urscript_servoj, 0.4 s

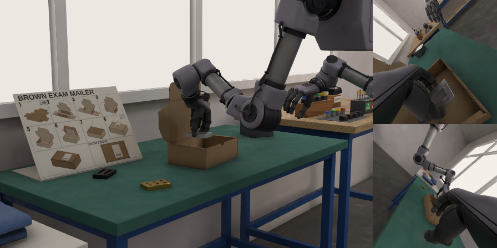R joints -3 24 121 83 -84 -69, 383 -162 961, 17 42 -89, -3 91 42, 42, tips 15 19 125, 23 75 126, 5 76 126, -13 75 122, -34 76 109. L joints 9 11 109 43 -93 -60, 478 235 918, 13 5 -99, -34 94 0, 44, tips 15 -17 124, 23 -76 125, 5 -76 125, -13 -73 121, -33 -70 110. Torso joints 529. Base. Camera -847 1288 1221, 79 -59 -16, -60 -80 0
servoj([-0.0601, 0.4228, 2.1158, 1.4478, -1.4727, -1.2093]) # right
rq_move(144) # right
set_thumb([0.015, 0.019, 0.125]) # right
set_index([0.023, 0.075, 0.126]) # right
set_middle([0.005, 0.076, 0.126]) # right
set_ring([-0.013, 0.075, 0.122]) # right
set_little([-0.034, 0.076, 0.109]) # right
servoj([0.1616, 0.1999, 1.9005, 0.7525, -1.6268, -1.0469]) # left
rq_move(138) # left
set_thumb([0.015, -0.017, 0.124]) # left
set_index([0.023, -0.076, 0.125]) # left
set_middle([0.005, -0.076, 0.125]) # left
set_ring([-0.013, -0.073, 0.121]) # left
set_little([-0.033, -0.070, 0.110]) # left
set_torso([0.529])
set_base([0.000, 0.000, 0.0000])

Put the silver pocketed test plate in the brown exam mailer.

servoj([-0.0615, 0.4208, 2.1161, 1.4486, -1.4723, -1.2097]) # right
set_thumb([0.015, 0.018, 0.125]) # right
set_ring([-0.013, 0.076, 0.122]) # right
servoj([0.2565, -0.0810, 1.6799, 0.4734, -1.5655, -1.1740]) # left
rq_move(178) # left
set_thumb([0.019, -0.048, 0.116]) # left
set_index([0.021, -0.057, 0.121]) # left
set_middle([0.005, -0.065, 0.122]) # left
set_ring([-0.013, -0.071, 0.121]) # left
